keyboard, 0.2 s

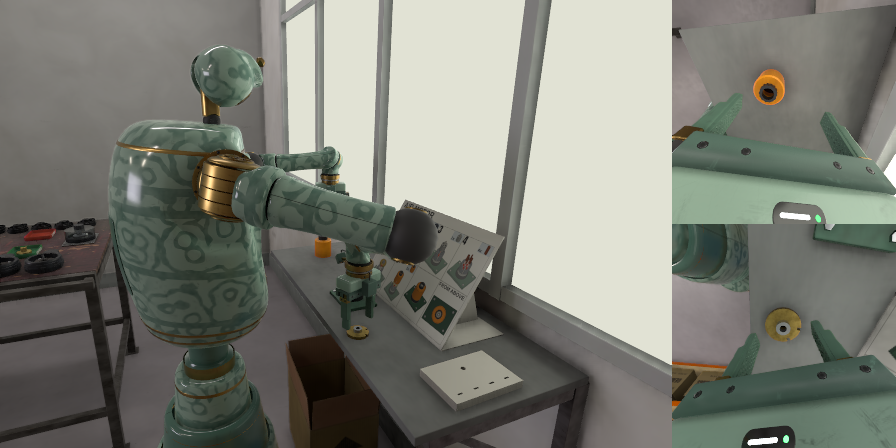R 60 501 892, 1 100 0, 73 -1 69, 72. L -18 384 1467, 0 100 0, 100 0 8, 110. Base. Camera 1404, 0 28 96, 100 -1 0

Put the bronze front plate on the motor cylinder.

R> a1 f2 s1
